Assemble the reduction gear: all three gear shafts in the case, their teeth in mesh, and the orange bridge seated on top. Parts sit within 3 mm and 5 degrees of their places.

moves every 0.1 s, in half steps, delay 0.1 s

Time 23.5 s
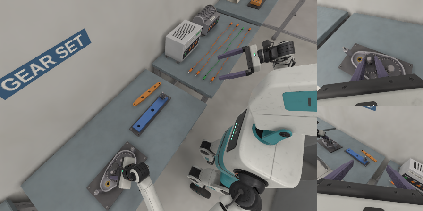C560 R581642391417554517515492599128e685653411 L437709271436576506510500600033e516680205

L527430502
L536422510
L543432527
L544454549500508500522
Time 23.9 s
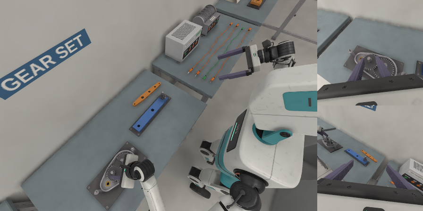C560 R581641391417554517515492599128e685653411 L445694274436576507510500600043e513676207

L546476571500522500500
L549492584500530500500
L552500594500530500500
L553504598500528500500
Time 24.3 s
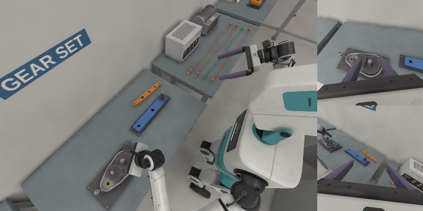C560 R581641391417554517515492599128e685653411 L456691292438576518529500596065e509677215

L554502600500526500500
L555502597502526499500
L555502597503526500500
L556504599501526502500
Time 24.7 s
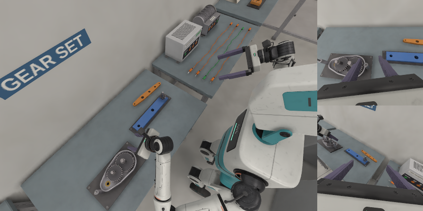C560 R581641391417554517515492599128e685653411 L466691310442576529544500590065e507679225

L556504599501526502500
L555502597500528500500
L556502596502528499500
L558502597503526500500
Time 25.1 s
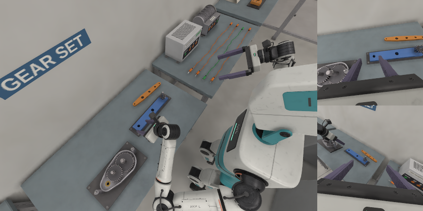C560 R581641391417554517515492599128e685653411 L480692335449576542564500577065e504680243

L556502596501526502500
L556502596501528502500
L555502594503530500500
L554504590503530500500
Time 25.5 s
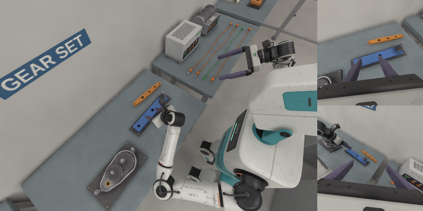C560 R581641391417554517515492599128e685653411 L491692353457575550576500565065e505680254

L551506582500526500500
L547510578500518500500
L544514575503514500500
L543518573503512500500
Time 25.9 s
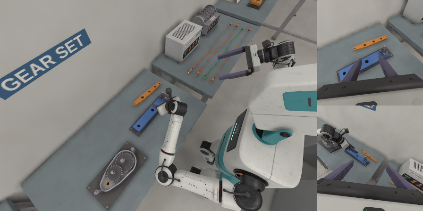C560 R581641391417554517515492599128e685653411 L502694371466575557586500551065e508679267

L543522573501512502500
L537520562501510502500
L526514546502508499500
L516508526502506499500
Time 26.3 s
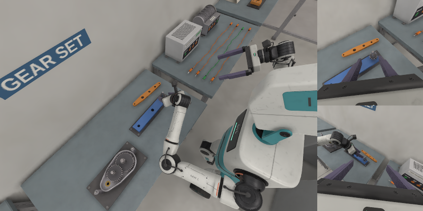C560 R581641391417554517515492599128e685653411 L511699387471575560590500543065e513680280

L508504514
L502502506
hold
hold
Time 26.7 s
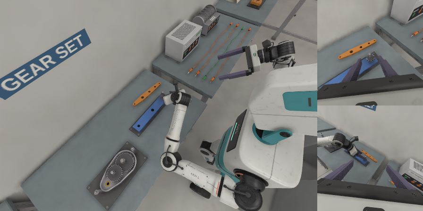C560 R581641391417554517514492599128e685653411 L512699388472574561591500542065e514680281

hold
L500500500
L500502500
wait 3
L495510507
